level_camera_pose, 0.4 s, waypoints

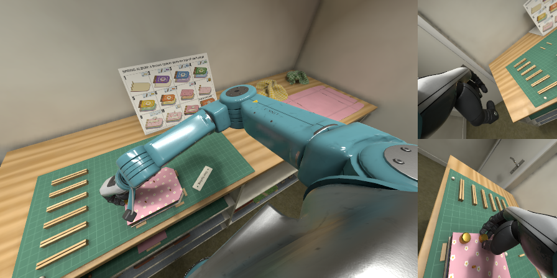R -252 464 174, 0 100 1, -99 0 15, 7, tips 7 36 123, 25 57 125, 6 60 125. L -504 164 -102, 0 100 0, 60 0 -80, 13, tips 17 -27 107, 17 -67 108, 6 -44 74. Base. Head -37 47. Camera 519, 0 73 68, 100 0 0
R437616294500600501401500515007t500500500i500500500m500500500 L374541225500600500560500420013t500500500i500500500m500500500 B500500500 E500500

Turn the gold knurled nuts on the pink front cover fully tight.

R437616294500600501401500516005t500499500i500501500m500501500 L374541224501600500560500420013i501500500
